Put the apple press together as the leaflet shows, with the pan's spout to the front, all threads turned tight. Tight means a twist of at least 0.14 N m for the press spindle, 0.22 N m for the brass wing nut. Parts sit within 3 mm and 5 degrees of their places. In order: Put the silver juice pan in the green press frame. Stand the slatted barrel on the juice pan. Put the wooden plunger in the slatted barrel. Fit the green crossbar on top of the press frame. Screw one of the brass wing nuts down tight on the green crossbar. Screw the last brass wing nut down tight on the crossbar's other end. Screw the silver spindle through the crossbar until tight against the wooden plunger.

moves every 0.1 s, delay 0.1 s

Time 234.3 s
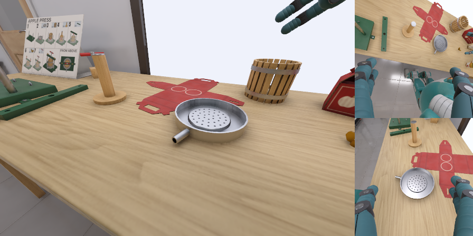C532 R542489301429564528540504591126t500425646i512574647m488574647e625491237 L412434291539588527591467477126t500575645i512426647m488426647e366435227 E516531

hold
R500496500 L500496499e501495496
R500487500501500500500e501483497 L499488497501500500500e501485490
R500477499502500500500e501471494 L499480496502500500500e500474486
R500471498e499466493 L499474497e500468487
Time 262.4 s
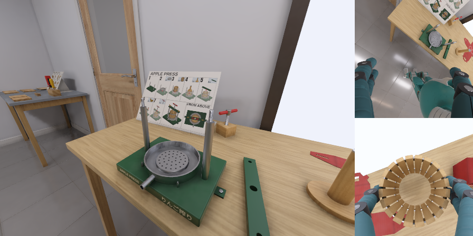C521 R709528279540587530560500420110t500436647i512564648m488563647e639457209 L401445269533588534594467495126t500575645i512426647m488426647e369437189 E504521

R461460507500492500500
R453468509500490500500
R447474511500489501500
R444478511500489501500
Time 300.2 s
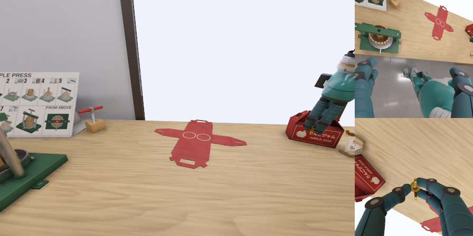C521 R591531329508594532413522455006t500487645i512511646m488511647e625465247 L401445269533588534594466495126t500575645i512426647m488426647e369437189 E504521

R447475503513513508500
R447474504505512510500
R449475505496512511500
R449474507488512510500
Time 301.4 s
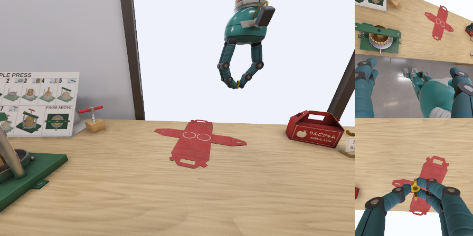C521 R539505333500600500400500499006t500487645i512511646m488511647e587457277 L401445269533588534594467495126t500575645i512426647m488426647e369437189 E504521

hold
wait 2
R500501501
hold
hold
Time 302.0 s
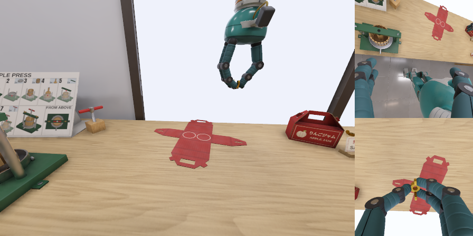C521 R539506334500600500400500499006t500487645i512511646m488511647e587457277 L401445269533588534594466495126t500575645i512426647m488426647e369437189 E504521

Rt500510497
hold
hold
B500501503
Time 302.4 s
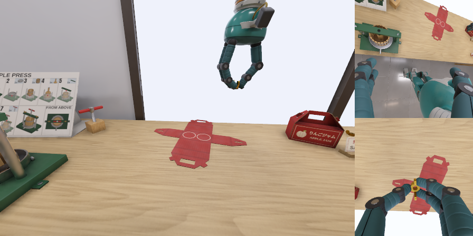C521 R539506334500600500400500499006t500487645i512511646m488510647e587457277 L401445269533588534594466495126t500575645i512426647m488426647e369437189 E504521

B500503510
B499506521
B499510533
B498513544
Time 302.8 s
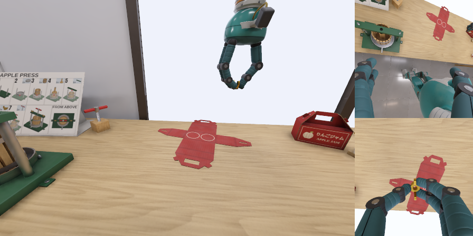C521 R539506334500600500400500499006t500487646i512511646m488510647e587457277 L401445269533588534594467495126t500575645i512426647m488426647e369437189 E504521

B498515553
B497517560
B497519566
B496520572
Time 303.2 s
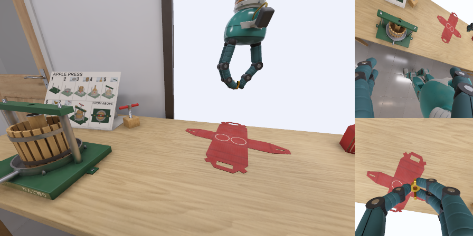C521 R539506334500600500400500498006t500487646i512511646m488510647e587457277 L401445269533588534594467495126t500575645i512426647m488426647e369437189 E504521

B496521576
B496522577
B496522576
B496521575
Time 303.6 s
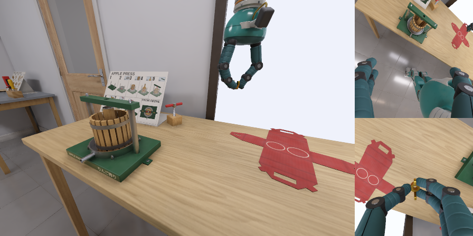C521 R539506334500600500400500499006t500487646i512511646m488510647e583457279 L401445269533588534594466495126t500575645i512426647m488426647e368437185 E504521

B497519571
B497518566
B497517559
B498515551
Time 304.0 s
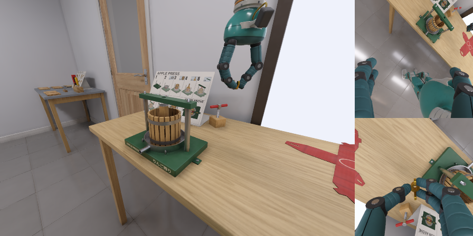C521 R539506334500600500400500499006t500487646i512511646m488510647e587457277 L401445269533588534594466495126t500575645i512426647m488426647e369437189 E504521

B499512542
B499508531
B499505520
B499503509
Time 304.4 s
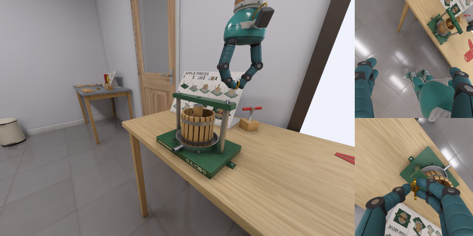C521 R539506334500600500400500499006t500487646i512511646m488510647e587457277 L401445269533588534594466495126t500575645i512426647m488426647e369437189 E504521

hold
hold
hold
hold
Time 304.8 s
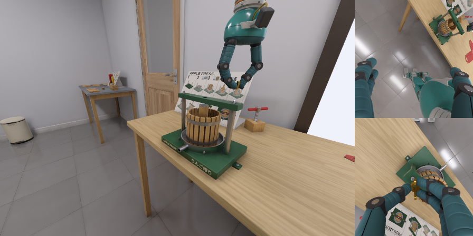C521 R539506334500600500400500499006t500487646i512511646m488510647e587457277 L401445269533588534594466495126t500575645i512426647m488426647e369437189 E504521

hold
R500505500
R501510500
R502513500
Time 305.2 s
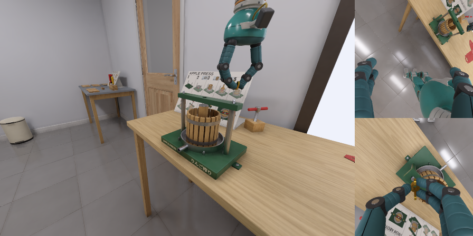C521 R540507334500600500400500499006t500487646i512511646m488510647e587458277 L401445269533588534594466495126t500575645i512426647m488426647e369437189 E504521

R503513500500500501500
R502511500
R501509500
R500507500
